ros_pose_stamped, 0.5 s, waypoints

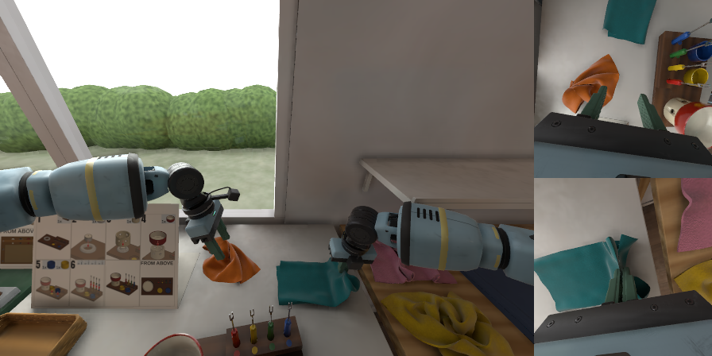R 547 -238 62, 12 -1 -99, -8 -100 0, 3. L 527 120 190, -1 -29 -96, -100 1 1, 55. Base. Head 0 29. Camera 192 0 578, 88 0 -48, 0 -100 0
right_pose: {position: {x: 0.5469, y: -0.2381, z: 0.0620}, orientation: {x: 0.997, y: -0.038, z: 0.062, w: 0.003}}
right_gripper: {position: 0.0026}
left_pose: {position: {x: 0.5273, y: 0.1202, z: 0.1897}, orientation: {x: 0.696, y: -0.703, z: 0.099, w: 0.106}}
left_gripper: {position: 0.0549}
base: {forward: 0.0000, left: 0.0000, turn_left: 0.000}
head: {pan: 0.000, tilt: 0.498}

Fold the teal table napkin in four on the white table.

right_pose: {position: {x: 0.5468, y: -0.2256, z: 0.0766}, orientation: {x: 0.997, y: -0.038, z: 0.061, w: 0.003}}
right_gripper: {position: 0.0000}
left_pose: {position: {x: 0.5273, y: 0.1203, z: 0.1895}, orientation: {x: 0.696, y: -0.703, z: 0.099, w: 0.106}}
base: {forward: 0.0001, left: -0.0001, turn_left: 0.000}
head: {pan: -0.002, tilt: 0.500}
